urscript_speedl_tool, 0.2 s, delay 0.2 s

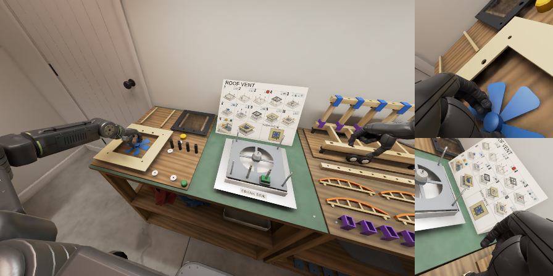R 476 315 293, 0 100 -1, -35 0 94, 24, tips 13 14 105, 13 65 106, 5 37 62, -8 33 56, -18 32 50. L -369 509 509, 0 100 0, -26 0 -97, 32, tips 12 -17 104, 20 -61 105, 6 -62 105, -8 -34 55, -18 -33 50. Base. Camera 542, 0 68 73, 100 0 0

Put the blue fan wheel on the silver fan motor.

speedl(in_tool([0.000, 0.000, 0.000, 0.00, 0.00, 0.00]), a=5) # right
rq_move(178) # right
set_thumb([0.000, 0.000, 0.000]) # right
set_index([0.000, 0.000, 0.000]) # right
set_middle([0.000, 0.000, 0.000]) # right
set_ring([0.000, 0.000, 0.000]) # right
set_little([0.000, 0.000, 0.000]) # right
speedl(in_tool([0.000, 0.000, 0.003, 0.00, 0.00, 0.00]), a=5) # left
rq_move(185) # left
set_thumb([-0.001, -0.024, 0.000]) # left
set_index([0.000, 0.025, 0.000]) # left
set_middle([0.000, 0.030, 0.000]) # left
set_ring([0.000, 0.000, 0.000]) # left
set_little([0.000, 0.000, 0.000]) # left
set_base([0.000, 0.000, 0.00])
